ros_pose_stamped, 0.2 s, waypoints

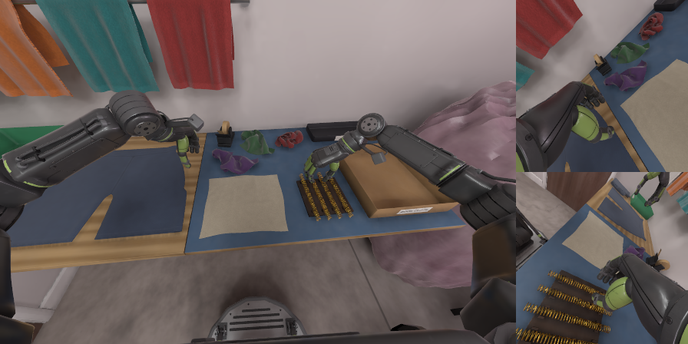R 494 -237 890, -1 1 -100, 4 100 1, 28, tips 15 24 124, 21 67 125, 4 68 125, -12 69 122, -28 71 109. L 518 182 992, 0 0 -100, -99 10 0, 52, tips 15 -13 124, 21 -80 125, 4 -80 125, -12 -81 122, -27 -83 109. Base. Head -3 46. Camera 103 -4 1345, 69 -3 -72, -5 -100 0
right_pose: {position: {x: 0.4938, y: -0.2369, z: 0.8904}, orientation: {x: -0.018, y: -1.000, z: -0.003, w: 0.006}}
right_gripper: {position: 0.0282}
right_thumb: {thumb_x: 0.0151, thumb_y: 0.0244, thumb_z: 0.1241}
right_index: {index_x: 0.0209, index_y: 0.0672, index_z: 0.1250}
right_middle: {middle_x: 0.0041, middle_y: 0.0680, middle_z: 0.1252}
right_ring: {ring_x: -0.0124, ring_y: 0.0686, ring_z: 0.1217}
right_little: {little_x: -0.0276, little_y: 0.0708, little_z: 0.1090}
left_pose: {position: {x: 0.5179, y: 0.1817, z: 0.9920}, orientation: {x: 0.669, y: -0.743, z: 0.000, w: 0.001}}
left_gripper: {position: 0.0519}
left_thumb: {thumb_x: 0.0151, thumb_y: -0.0134, thumb_z: 0.1243}
left_index: {index_x: 0.0210, index_y: -0.0802, index_z: 0.1251}
left_middle: {middle_x: 0.0041, middle_y: -0.0803, middle_z: 0.1251}
left_ring: {ring_x: -0.0124, ring_y: -0.0811, ring_z: 0.1216}
left_little: {little_x: -0.0274, little_y: -0.0830, little_z: 0.1090}
base: {forward: 0.0000, left: 0.0000, turn_left: 0.000}
head: {pan: -0.051, tilt: 0.805}

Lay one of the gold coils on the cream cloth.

right_pose: {position: {x: 0.4951, y: -0.2332, z: 0.8743}, orientation: {x: -0.016, y: -1.000, z: -0.002, w: 0.006}}
right_gripper: {position: 0.0163}
right_thumb: {thumb_x: 0.0161, thumb_y: 0.0344, thumb_z: 0.1221}
right_index: {index_x: 0.0209, index_y: 0.0622, index_z: 0.1240}
right_middle: {middle_x: 0.0041, middle_y: 0.0669, middle_z: 0.1249}
right_ring: {ring_x: -0.0124, ring_y: 0.0692, ring_z: 0.1217}
right_little: {little_x: -0.0273, little_y: 0.0709, little_z: 0.1089}
left_pose: {position: {x: 0.5038, y: 0.2022, z: 0.9860}, orientation: {x: 0.674, y: -0.739, z: -0.001, w: 0.003}}
left_gripper: {position: 0.0521}
left_thumb: {thumb_x: 0.0153, thumb_y: -0.0129, thumb_z: 0.1243}
left_index: {index_x: 0.0209, index_y: -0.0810, index_z: 0.1254}
left_middle: {middle_x: 0.0041, middle_y: -0.0797, middle_z: 0.1244}
left_ring: {ring_x: -0.0124, ring_y: -0.0809, ring_z: 0.1216}
left_little: {little_x: -0.0274, little_y: -0.0825, little_z: 0.1088}
base: {forward: 0.0002, left: -0.0005, turn_left: 0.000}
